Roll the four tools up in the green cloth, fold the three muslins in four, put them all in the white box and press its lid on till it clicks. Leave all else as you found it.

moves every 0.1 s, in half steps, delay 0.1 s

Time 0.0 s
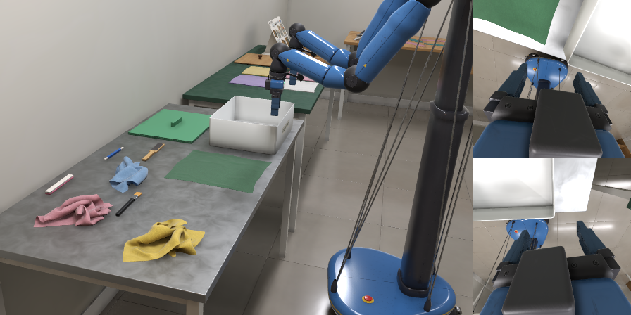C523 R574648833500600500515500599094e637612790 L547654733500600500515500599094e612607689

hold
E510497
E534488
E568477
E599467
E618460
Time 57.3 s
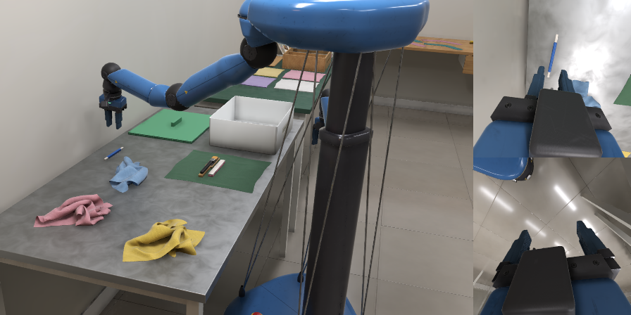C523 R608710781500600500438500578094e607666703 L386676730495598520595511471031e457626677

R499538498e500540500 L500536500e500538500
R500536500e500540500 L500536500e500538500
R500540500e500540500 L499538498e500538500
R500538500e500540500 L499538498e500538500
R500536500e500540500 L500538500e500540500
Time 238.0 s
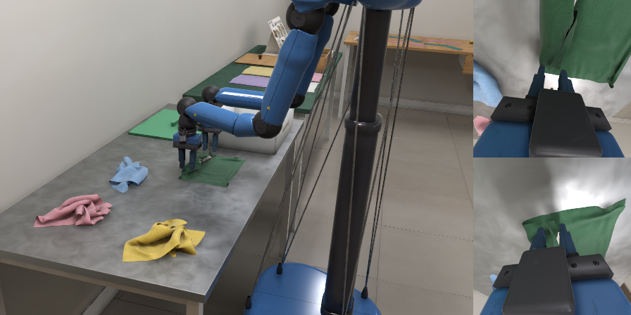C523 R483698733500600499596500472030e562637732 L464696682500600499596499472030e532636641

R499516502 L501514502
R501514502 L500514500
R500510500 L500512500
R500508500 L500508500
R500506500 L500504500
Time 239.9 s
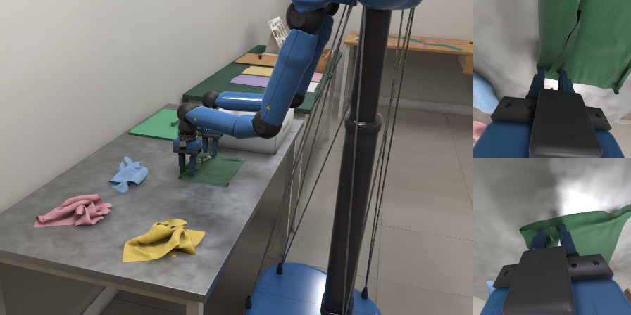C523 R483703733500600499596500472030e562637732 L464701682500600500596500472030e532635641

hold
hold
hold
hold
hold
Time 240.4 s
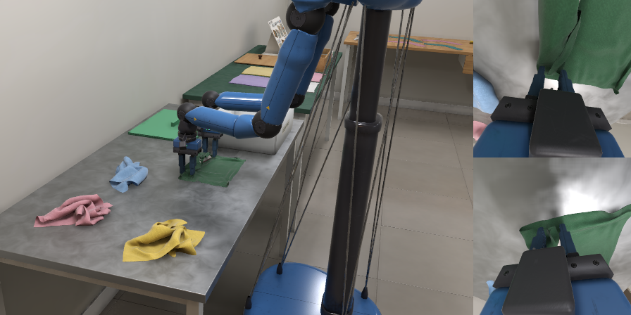C523 R483703733500600499596500472030e562637732 L464701682500600500596500472030e532635641

hold
hold
hold
hold
hold
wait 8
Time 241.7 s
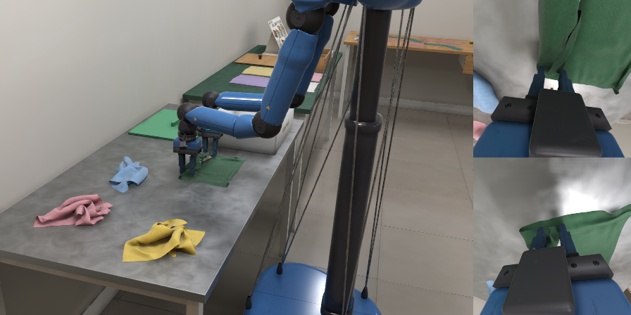C523 R483703733500600499596500472030e562637732 L464701682500600500596500472030e532635641

hold
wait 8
R500500500500500500492 L500500500500500500492
hold
hold
hold
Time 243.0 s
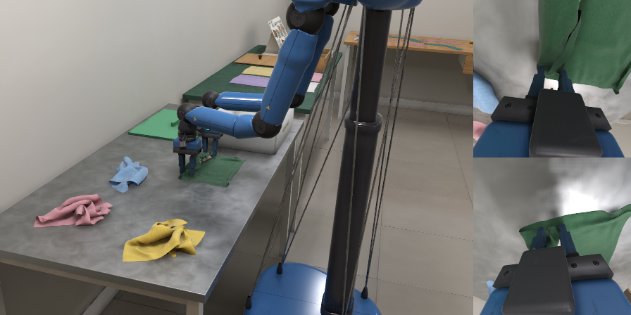C523 R483703733500600499596500472030e562637732 L464701682500600500596500472030e532635641

hold
hold
hold
hold
R500498500500500500492 L500500500500500500492
hold
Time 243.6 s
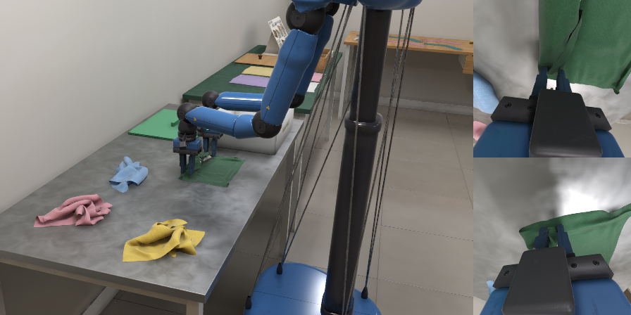C523 R483703733500600499596500472022e562637732 L464701682500600500596500472016e532635641

hold
L500498500
hold
hold
R500500500500500500493 L500500500500500500493
R500500500500500500493 L500500500500500500493
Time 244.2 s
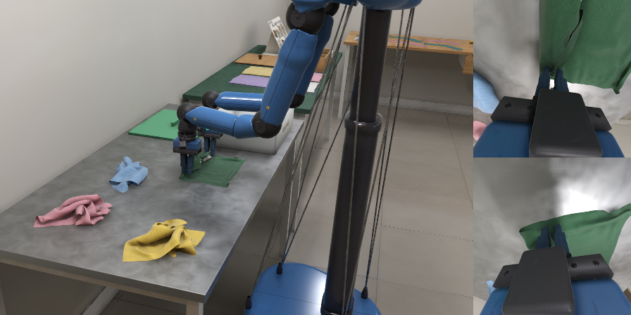C523 R482703733500600499596500472014e562636732 L464701682500600500596500472014e532635641

L500500500500500500493
L502500499500500500495
hold
hold
hold
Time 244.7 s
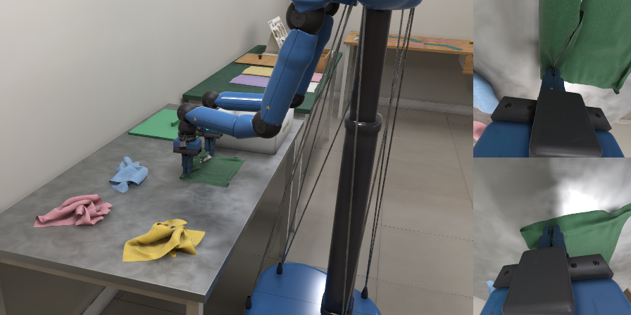C523 R482703733500600499596500472009e562636732 L464701682500600500596500472004e532635641

hold
hold
hold
hold
hold
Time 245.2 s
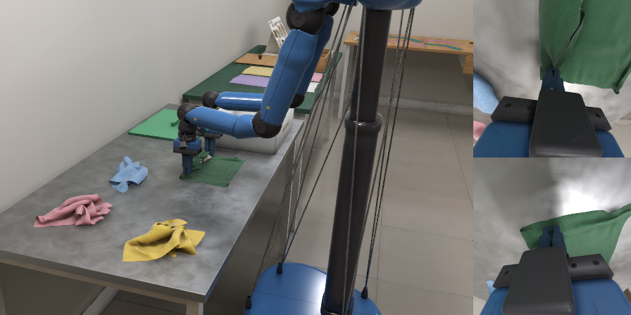C523 R482703733500600499596500472009e562636732 L464701682500600500596500472002e532635641

hold
hold
hold
hold
hold
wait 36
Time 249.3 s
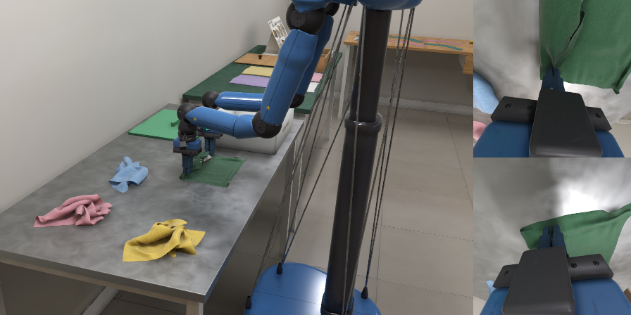C523 R482703733500600499596500472009e562636732 L464701682500600500596500472002e532635641

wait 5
R499492498 L498490501
R498484499 L496482501
R494478500502502501500 L496478501502498501500
R492474500 L496476501
R490474501 L492476502
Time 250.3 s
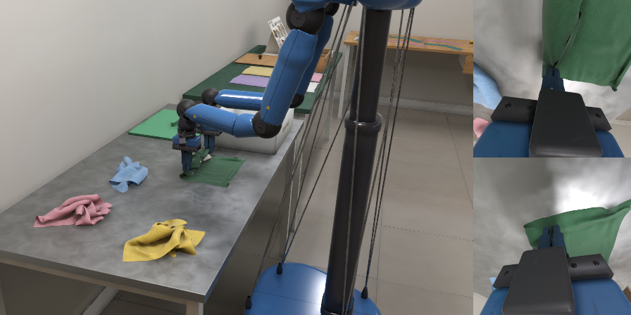C523 R482699733500600500596501471009e562636732 L463697682500600501596500473002e532635641

R488478501 L490478503
R485480504 L487480506
R481480506 L485482506
R476480505 L483484507
R478482504 L485484506
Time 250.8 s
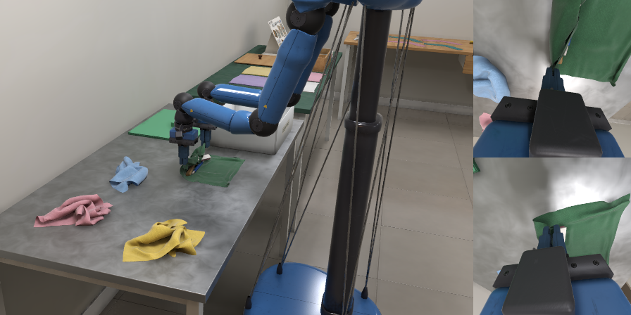C523 R477693734499600500596501471009e558635732 L460691683500600501596500473002e530635642

R485486504 L488488503
R490490503 L492492502
L497496503
R498498501
hold
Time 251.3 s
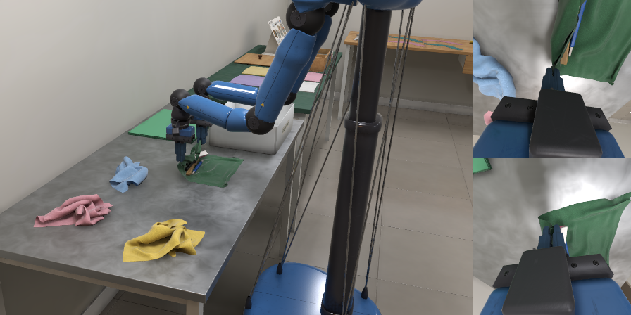C523 R474691735500600500596500471009e554634732 L457689684500600501596500473002e527633644

hold
hold
hold
hold
hold
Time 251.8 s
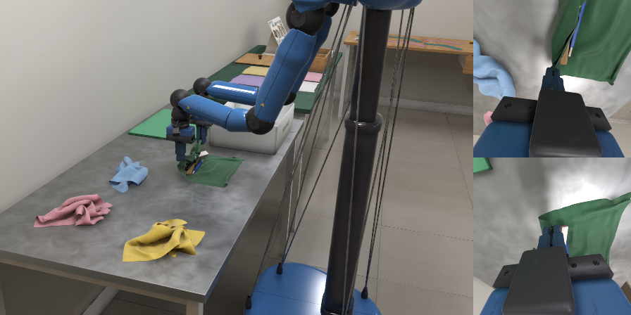C523 R474691735500600500596500471009e554634732 L457689685500600501596500473002e527633644

hold
hold
hold
hold
hold
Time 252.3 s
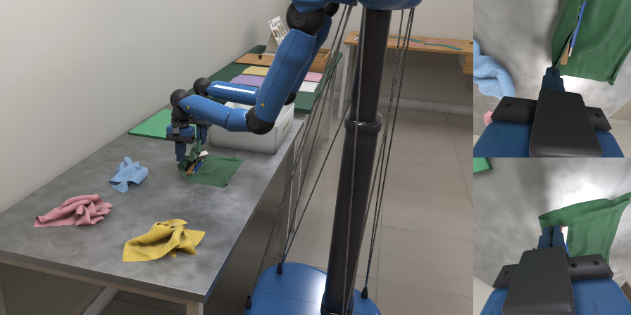C523 R474691735500600500596501471009e554634732 L457689684500600501596500473002e527633644

R494498502 L494498502
R485498504501500502500 L488496503501502502500
R477498507501498504500 L483496505501502504500
R475498507501498504500 L477498507499500504500
R473498508501500504500 L475498507500500506500
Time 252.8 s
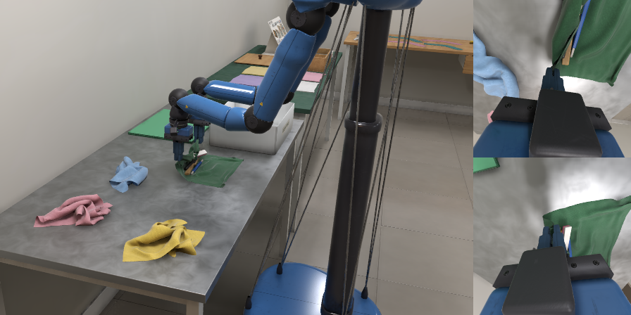C523 R470690736498600501596502472009e552633733 L455689685498600501596502472002e525633645

R473498508501500504500 L477498507502500506500
R473500508502500506500 L476500505502500506500
R473504508502500508500 L475502507502500506500
R474508510502500508500 L473508508502500506500
R474510510502500508500 L473512506502500508500
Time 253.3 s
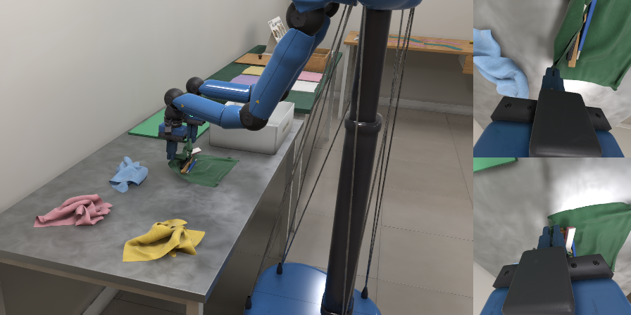C523 R462691738493600502596507472009e547631733 L447689687493600502596507472002e522631647

R474512510502500508500 L473512506502500508500
R478512509502500506500 L475512507502500508500
R483510507501500504500 L483510505
R489506505501500504500 L488506501501500504500
R494502502 L494502500
